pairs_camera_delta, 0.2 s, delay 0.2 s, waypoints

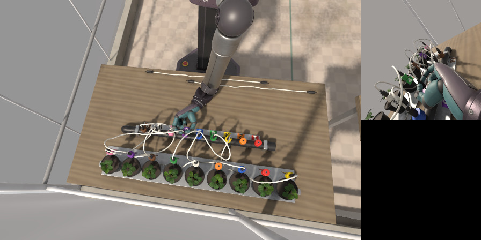R 16 63 853, 1 99 -12, -100 2 1, 0, tips 20 38 105, 18 58 107, 6 46 62, -10 44 56, -22 42 50. Base. Camera 909, -7 -31 -95

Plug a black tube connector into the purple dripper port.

position x=+5 y=+3 z=+14 rotation rx=+0.8 ry=-5.2 rz=+7.0 thumb thumb_x=+1 thumb_y=+24 thumb_z=-17 index index_x=+7 index_y=-27 index_z=-24 middle middle_x=+0 middle_y=+0 middle_z=-1 ring ring_x=+0 ring_y=-1 ring_z=+0 little little_x=+0 little_y=+0 little_z=+0 | base forward=+0 left=+0 turn_left=+0.0
